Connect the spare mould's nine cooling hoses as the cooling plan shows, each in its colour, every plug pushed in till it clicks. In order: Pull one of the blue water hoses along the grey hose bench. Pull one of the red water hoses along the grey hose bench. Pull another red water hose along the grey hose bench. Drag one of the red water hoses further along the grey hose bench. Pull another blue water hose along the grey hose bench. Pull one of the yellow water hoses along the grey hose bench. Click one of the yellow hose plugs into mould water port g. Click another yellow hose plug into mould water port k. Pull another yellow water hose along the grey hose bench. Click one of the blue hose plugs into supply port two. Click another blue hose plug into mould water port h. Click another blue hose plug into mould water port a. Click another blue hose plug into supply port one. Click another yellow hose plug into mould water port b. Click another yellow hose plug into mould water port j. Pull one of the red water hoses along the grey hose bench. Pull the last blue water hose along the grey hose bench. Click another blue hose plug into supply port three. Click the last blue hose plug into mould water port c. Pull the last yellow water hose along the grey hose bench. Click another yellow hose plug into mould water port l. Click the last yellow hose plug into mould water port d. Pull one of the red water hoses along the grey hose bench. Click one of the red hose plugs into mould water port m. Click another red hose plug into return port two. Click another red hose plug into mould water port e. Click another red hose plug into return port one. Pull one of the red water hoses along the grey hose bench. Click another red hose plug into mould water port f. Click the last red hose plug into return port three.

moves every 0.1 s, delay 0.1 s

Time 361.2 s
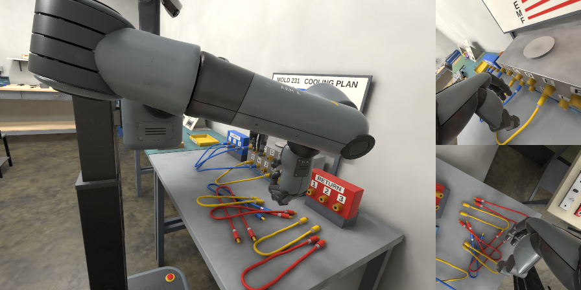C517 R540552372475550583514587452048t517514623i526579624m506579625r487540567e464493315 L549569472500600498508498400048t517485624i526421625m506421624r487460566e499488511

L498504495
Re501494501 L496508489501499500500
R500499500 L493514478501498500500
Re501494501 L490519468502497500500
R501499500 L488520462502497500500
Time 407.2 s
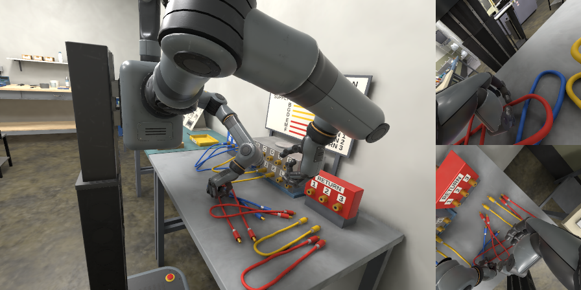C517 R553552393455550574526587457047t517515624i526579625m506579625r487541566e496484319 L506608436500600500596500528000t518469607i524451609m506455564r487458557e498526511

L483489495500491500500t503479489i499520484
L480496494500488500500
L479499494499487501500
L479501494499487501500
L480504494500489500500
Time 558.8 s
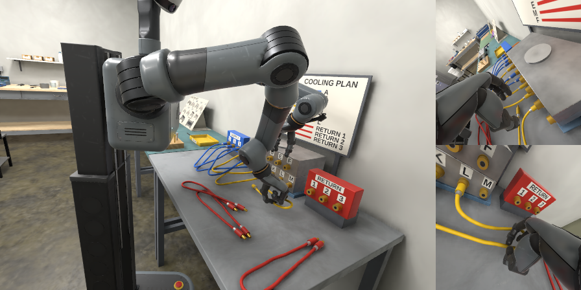C517 R558602422500600500600500503000t518542606i525559609m506545563r486543556e529485366 L567562456500600500550500414048t517486624i526421624m506421625r487460566e523487493

R506500496500490500500
R505500497500493500500
R504500498501495500500
R502500498501496500500
R502500498500498500500
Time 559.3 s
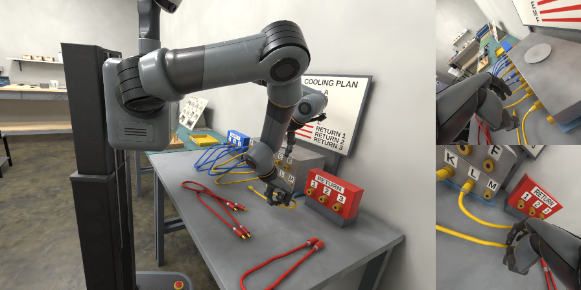C517 R561602420500600500599500517000t518542606i525559609m506545563r486543556e528484363 L567562457500600500550500414048t517486624i526421624m506421625r487460566e523487493

R501500499500499500500
hold
hold
hold
L498502500500497500500
L497505500500494500500
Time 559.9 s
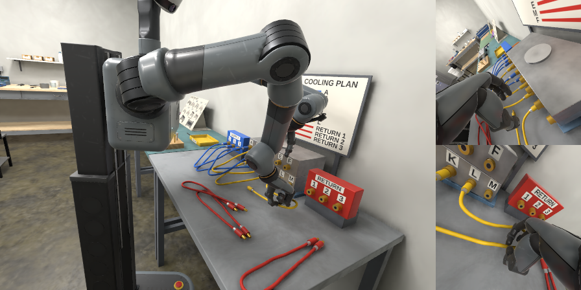C517 R561602420500600500598500518000t518542606i525559609m506545563r486543556e528484363 L567562456500600500551500414048t517486624i526421624m506421625r487460566e523487493

L495508500500490500500
L492511500499485500500
L490514500499483500500
L490514501499482499500
L490514501499482499500
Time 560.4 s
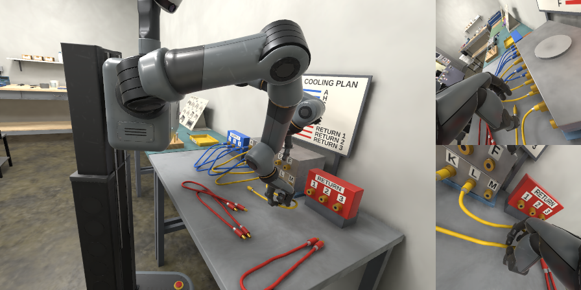C517 R561602420500600500598500518000t518542606i525559609m506545563r486543556e528484363 L563568456501600499571499429048t517486624i526421624m506421625r487460566e524492496

L490514500499482500500
L490514500500481500500
L491514500500481500500
L490515501499482500500
L490515501499482499500
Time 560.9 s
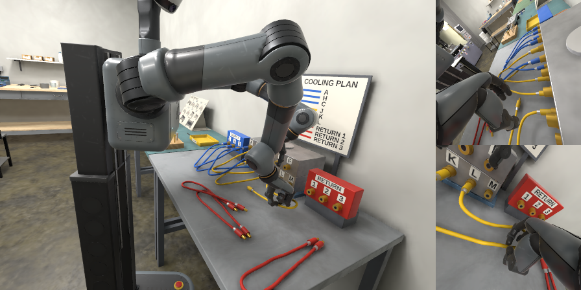C517 R561602420500600500598500518000t518542606i525559609m506545563r486543556e528484363 L558576456502600499591498459048t517486624i526421624m506421625r487460566e523498501

L490514500499482499500
L490514500499482499500
L490514500500482500500
L491514500500482500500
Re500501500 L490514500499482499500e496504514
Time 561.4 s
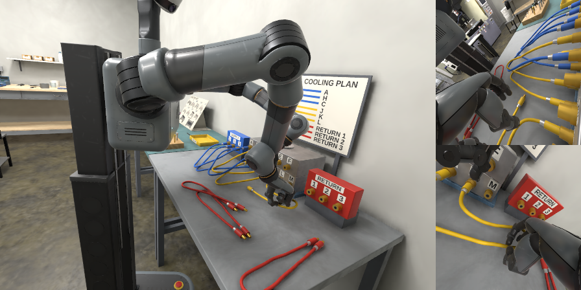C517 R561602420500600500598500518000t518542606i525559609m506545563r486543556e528484363 L553584456504600500600496493048t517486624i526421624m506421625r487460566e521503508

L490514501499482499500
L490514501500482500500
L490514500500482500500
L490513500500483499500
L491512501500484499500
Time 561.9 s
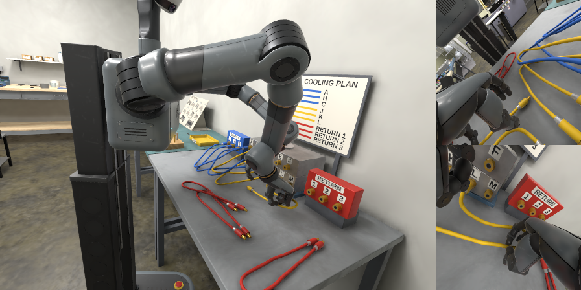C517 R561602420500600500598500518000t518542606i525559609m506545563r486543556e528484362 L547592456505600502596495527048t517486624i526421624m506421625r487460566e518506516

L494509500499488500500
L496506500499493500500
L498503500500496500500
hold
hold
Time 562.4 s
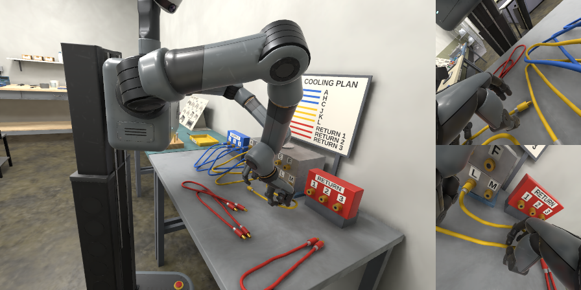C517 R561602420500600500598500518000t518542606i525559609m506545563r486543556e528484362 L545596456505600503590494543048t517486624i526421624m506421625r487460566e516507519

L500504500499502501500t500497500i500503500m500503500
L499510501499503502500t500492500i499508500m500509500
L498516501499504503500t500499500i500502500m500502500
L499520501499505503500t501490499i500504500m500504499r500500499
L499520500499503502500t500499500m500503500r500499500
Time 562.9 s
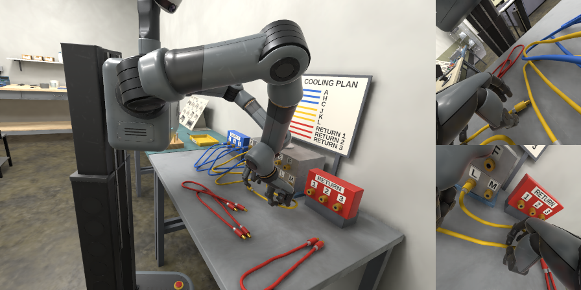C517 R561602420500600500598500518000t518542606i525559609m506545563r486543556e528484362 L544601456502600501592498538039t517481624i526425625m506426625r487460566e517512516

L500515500500501501500t500496500i500505500m500505500
L500512500t500497500i500504500m500504500r500500501
Rt503518489 L498515501t500496500i500504500m500503500
R504502501 L497514502t501487497i500505499m500506498r500500499
L503502501500500501500t502476493i499511497m500512496r500500497
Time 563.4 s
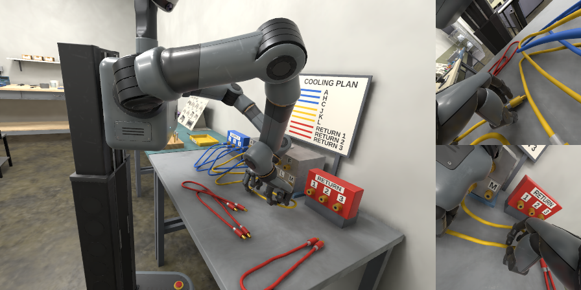C517 R560602420501600500598499518000t518542607i525559609m506545563r486543556e528484363 L545606456503600500593497537027t517475624i526431624m506432624r487460567e518515514

Ri499482488 Lt503470488i499515495m500515494
R504502500 Lt502478491m500510496r500500497
Lt501490496i499507498m500506498r500500497
Lt500502502i500502500m500500501r500500497
L502499500t500504503m500496502r500500497
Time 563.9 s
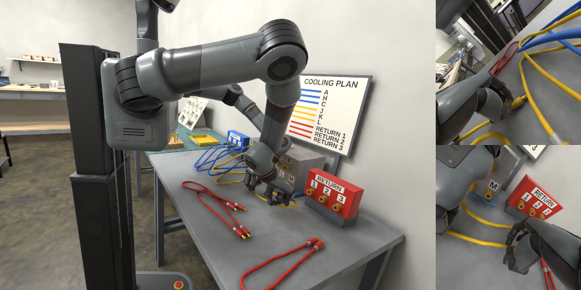C517 R560602420500600500598500518000t518543607i525560609m506545563r486543556e528484363 L545605456503600500593498537000t518451616i525441622m506445620r487460562e518515515

L501496500t500503501i500502500m500497501
L501493499t501500500i500503499m500498500r500499498
R500499500 L498493499
L498496500t501497499i500503499m500501500r500499499
R499500501 L499499501r500499499
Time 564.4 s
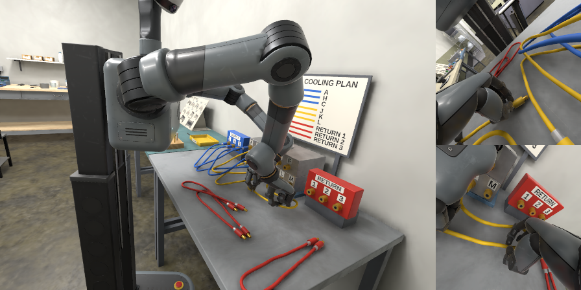C517 R561602420500600500598500518000t518543607i525560609m506545563r486543556e528484362 L546603455502600500593498537000t519453618i525442622m506443621r487459559e518513515

Lt501496498i500504499m500502499
Lt501496498m500502499
L500500500t498521506i501491502m500489503r500501506
Lm500488504
Lr500501506
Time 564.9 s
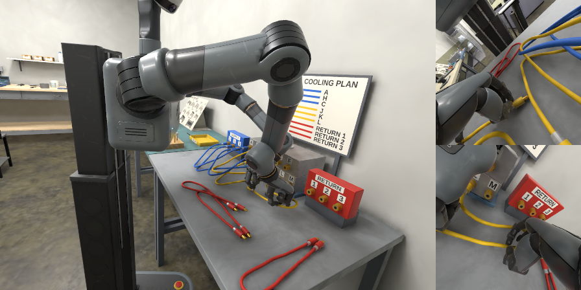C517 R561602420500600500598500518000t518543607i525560609m506545563r486543556e528484363 L545603456502600500593498537005t518461620i525438623m506439622r487459561e518513516

Lt500506502i500499501m500499502r500501504
L499496499t500506501i500496501m500496501
L497489498t500510500i501490500m500491500
R499500499500499500500 L493486496500497500500t500512500i501488500m500488500
R498499498500498500500 L487487492500493501500
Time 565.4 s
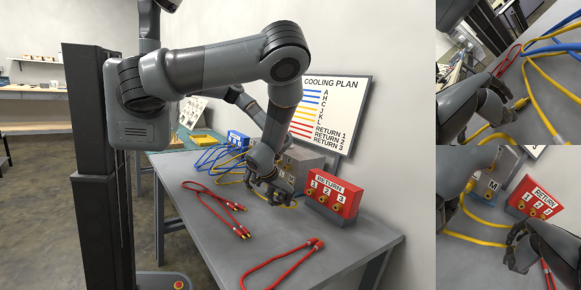C517 R561602421500600500598500518000t518543607i525560609m506545563r486543556e528484363 L545600455502600500593498538035t517478624i526427625m506427625r487460567e517510517

R497499497500497500500 L485491491500491502500m500496500
R496500496500497500500 L488495492500492502500
R497500496500497500500 L494498495499495501500
R497500497500497500500 L498500498
R498500498
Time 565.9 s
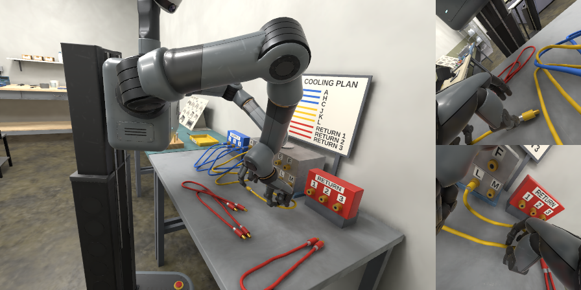C517 R559602419500600500597500524000t518543607i525560609m506545563r486543556e528483360 L539596451500600500587500549047t517485624i526421625m506421625r487460567e515509520

hold
R500500500
hold
hold
L500500501t500498500i500501500m500501500
L501502503500503500500t500493500i499506500m500507500
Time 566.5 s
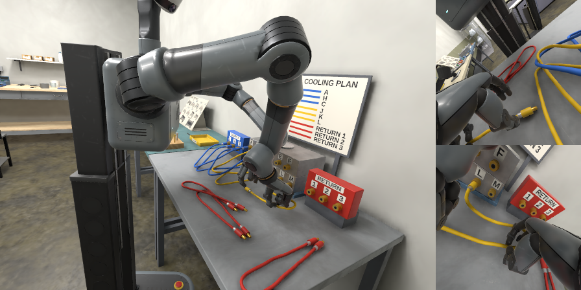C517 R559602418500600500597500524000t518543607i525560609m506545563r486543556e528483360 L539596451500600500587500549047t517485624i526421625m506421625r487460567e515509520

L503505504500506500500i499511500m500511500
L505509505501508500500i500505500m500505500
L506512507501508500500t500496500i500505500m500505500
L504512505500506500500t500496500i500503500
L502510502t500498499i500502499m500502499
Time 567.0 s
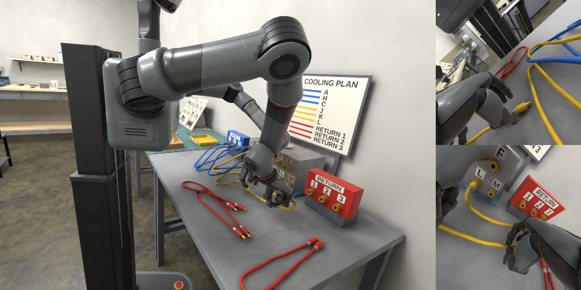C517 R559602418500600500597500524000t518543607i525560609m506545563r486543556e528483360 L541601454500600500592500538031t517477624i526430625m506430625r487460567e517512517

L500506500t501488498i499506499m500506498r500500498
Lt500497500i500501500m500502500r500499500
Lt500492498i500504499m500504499r500500498
Lt499504501i500498501m500498501r500500501
hold
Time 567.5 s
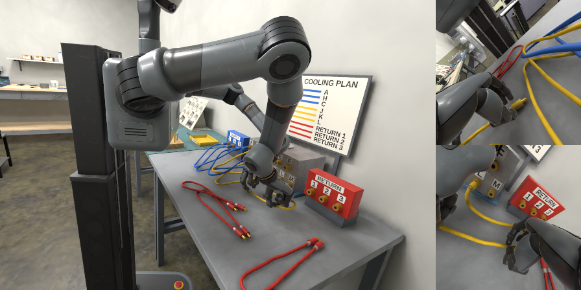C517 R559602418500600500597500524000t518543607i525560609m506545563r486543556e528483360 L541603454500600500593500537017t517469622i525435624m506435624r487460565e517513516

Lt500508501i500495501m500495501
L499500500499501502500i500496500m500496500
L499502500499502503500
L499508500499502503500m500498500
L499513500t500501500
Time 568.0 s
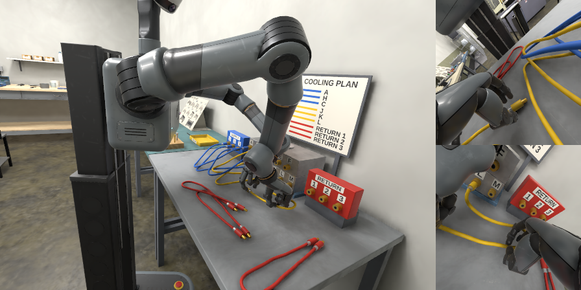C517 R559602418500600500597500524000t518543607i525560609m506545563r486543556e528483360 L541604454497600499593503535030t517476623i526430625m506430624r487460566e517515515

L499517501500501502500
L497519501
L505502501500500501500
hold
hold
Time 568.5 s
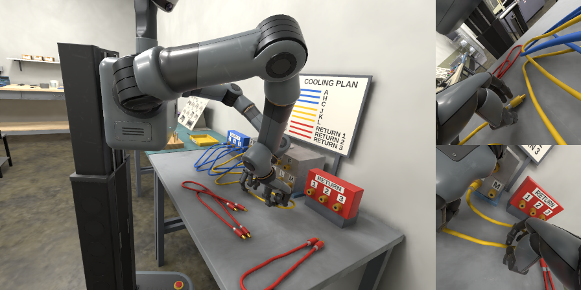C517 R557602418501600500597499524000t518543607i525560609m506545563r486543556e528483360 L541604454498600498594503535031t517477623i526429625m506429625r487460566e518516515

hold
hold
L503501500
L502497499
L500495499
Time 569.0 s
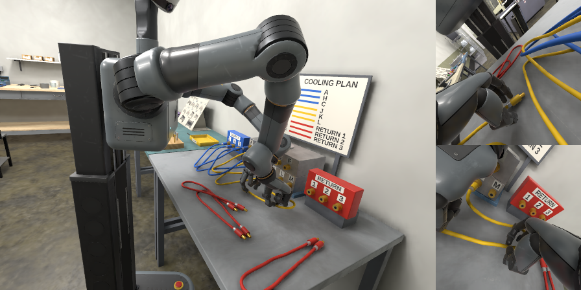C517 R558602418500600500597500524000t518543607i525560609m506545563r486543556e528483360 L542604453498600498594503535031t517477623i526429625m506429625r487460566e518515515

L498493499
hold
R498498501 L498498500
hold
L501501501
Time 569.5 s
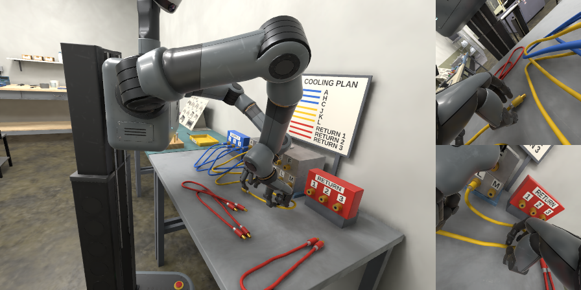C517 R558602418500600500597500524000t518543607i525560609m506545563r486543556e528483360 L541602453497600498594503535031t517477623i526429625m506429625r487460566e518514515

R501501500 L501500500
hold
Lt500502500i500498500m500498500
L497500500500498499500
L495501500501496499500
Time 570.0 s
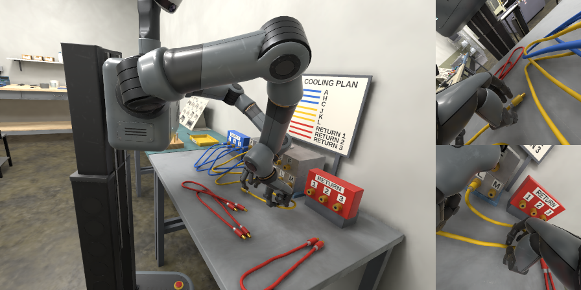C517 R559602419500600500597500524000t518543607i525560609m506545563r486543556e528483360 L541602453497600498593503535033t517478623i526429625m506428625r487460566e517514516

L493502500501494499500
L492502499501494498500
R500500499 L494503499501495499500
L497505499
L499507499
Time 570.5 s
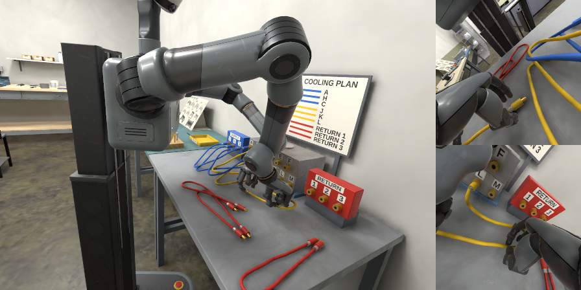C517 R559602419500600500597500524000t518543607i525560609m506545563r486543556e528483360 L538603453500600500590500544035t517479623i526428625m506427625r487460566e516513519

L500507500
L500506500
L499505500
L499503500
L500501500
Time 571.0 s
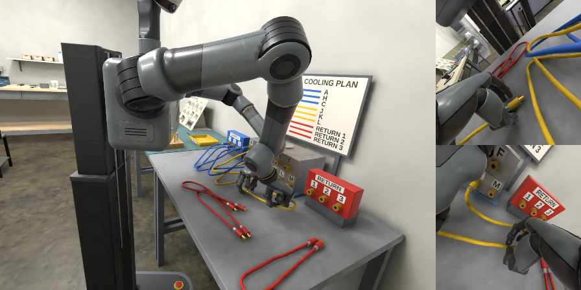C517 R559602419500600500597500524000t518543607i525560609m506545563r486543556e528483360 L538606453499600500590501544035t517479623i526428625m506427625r487460566e516515518

hold
hold
L500501500
L500503500500499499500
L499504500
L499503500
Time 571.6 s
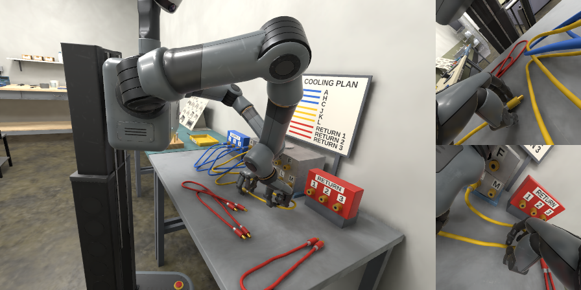C517 R559602419500600500597500524000t518543607i525560609m506545563r486543556e528483360 L538608453500600500589500545035t517479623i526428625m506427625r487460566e516516518

L500503499
L500503499500499500500
R500500500
Li500499500
hold
hold
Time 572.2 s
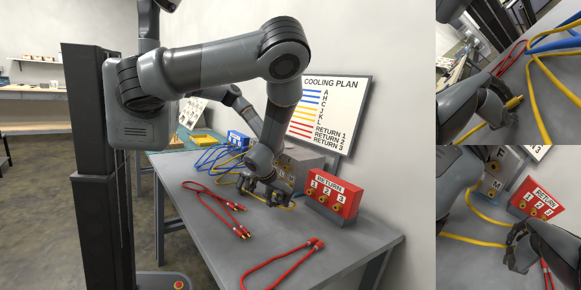C517 R559602419500600500597500524000t518543607i525560609m506545563r486543556e528483360 L538608453500600500589500546035t517479623i526428624m506427625r487460566e516516518

L500503500t500496500i500504500m500505500
hold
Lm500505500
Lt500496500i500505500m500505500
Lt500496500m500505500
Lt500496500i500505500m500505500
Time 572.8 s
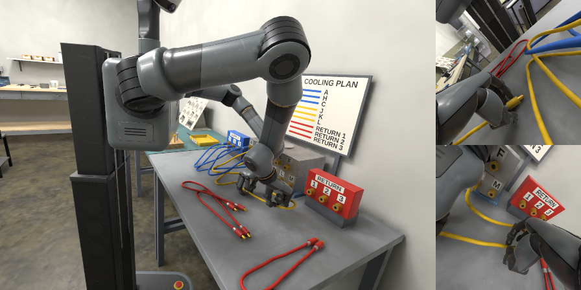C517 R559602419500600500597500524000t518543607i525560609m506545563r486543556e528483360 L538608452500600500589500546025t517475624i525431625m506435625r487460566e516516518

Lt500495500i500505500m500505500
Li499506500m500505500
Lt500496500i499506500m500505500
Lt500496500i499507500m500505500
R501500501 Lt500496500i499508499m500505500
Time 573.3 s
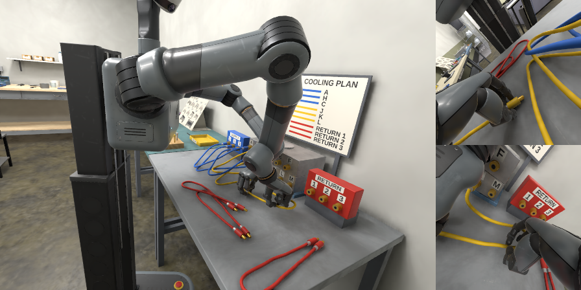C517 R559602418500600500597500524000t518543607i525560609m506545563r486543556e528483360 L537608452500600500589500546014t517470624i525436626m506442625r487460566e516516518

Lt500501500i499508499m500501500
Lt500499500i500505499m500502499
Lt501486495i499508497m500507496r500500499
Lt503472490i499513495m500512494r500500497
Lt505464483i499518492m500516491
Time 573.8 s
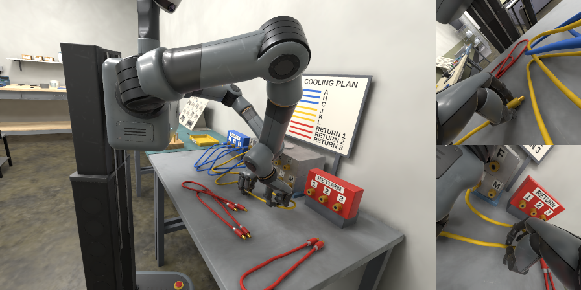C517 R559602419500600500597500524000t518543607i525560609m506545563r486543556e528483360 L537608452500600500589500546010t517468623i525440625m506444624r487460565e516516518

Lt504466485i498519492r500500497
R500500499 Lr500500497
Lr500500497
Lm500517492r500500497
hold
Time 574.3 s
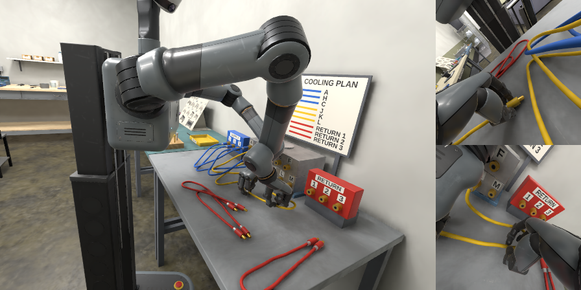C517 R558602418500600500597500524000t518543607i525560609m506545563r486543556e528483360 L537608452500600500589500546008t516467623i525440625m506445624r487460560e516516518

Lt505466484m500517491r500499497
hold
hold
L501500501i498519493r500499499
L501496501
L501488500
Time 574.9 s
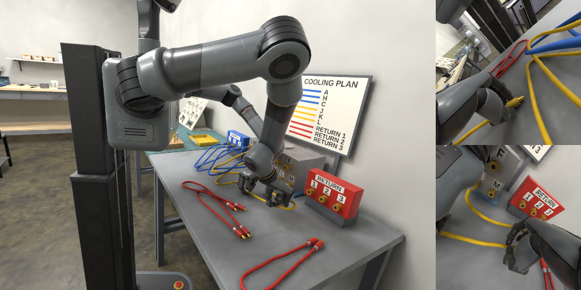C517 R559602419500600500597500524000t518543607i525560609m506545563r486543556e528483360 L538608453500600500589500546008t516467623i525441625m506445625r487458557e516516518

R500500500 L500481499
L499481499
L500484499
L501489500
hold
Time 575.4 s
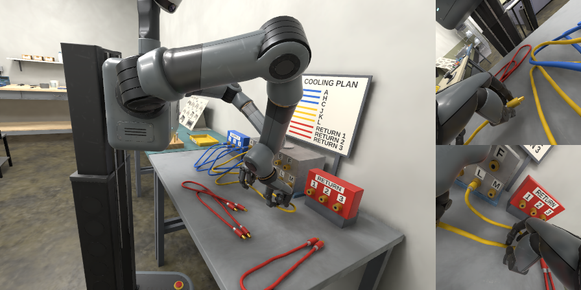C517 R559602418500600500597500524000t518543607i525560609m506545563r486543556e528483360 L538599453501600500589500546008t516467623i525441625m506445625r487458557e515511521

hold
hold
Rt502514491i499484490m500500501r500500501 L499500499
Rt500498501i500498498m500499505r500498504
Rt499479504i501514502m500499510r500499505
Rt499471503i502520502m500500508r500497507
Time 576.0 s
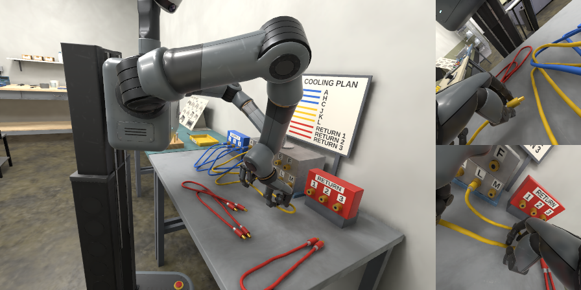C517 R559602419500600500597500524000t518541607i525560609m506544566r487542559e528483360 L538599453500600500589500546008t515467623i525441625m506445625r487458557e515511521

Rt500474502i502520503m500500506r500498507
Rt500486500i501510501m500500503r500499505 Lt506465485i498520492m500518491r500499499
hold
Rm500500501
hold
